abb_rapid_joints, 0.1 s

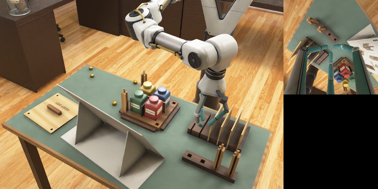R joints 78 11 -74 72 -106 99 -36, 555 71 1010, -1 0 -100, 8 -100 0, 22, tips 0 -17 199, 15 8 199, -15 9 199. Torso joints 439. Base. Camera 1285 149 1691, -71 -32 -62, -41 91 0
MoveAbsJ [78.2,10.7,-74.1,72.1,-105.7,99.4,-36.4], vmax, fine, tool0;
g_MoveTo 21.5;
Set_thumb [0.0,-17.3,199.3];
Set_index [14.7,8.3,199.0];
Set_middle [-15.0,8.6,199.3];
Set_torso [438.8];
Set_base [0.0,0.0,0.0];

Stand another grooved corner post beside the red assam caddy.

MoveAbsJ [79.4,1.0,-75.8,59.1,-106.8,96.1,-50.0], vmax, fine, tool0;
g_MoveTo 21.4;
Set_thumb [0.0,-17.4,199.3];
Set_index [14.8,8.2,199.0];
Set_middle [-14.6,8.9,199.2];
Set_base [0.0,-0.1,0.0];
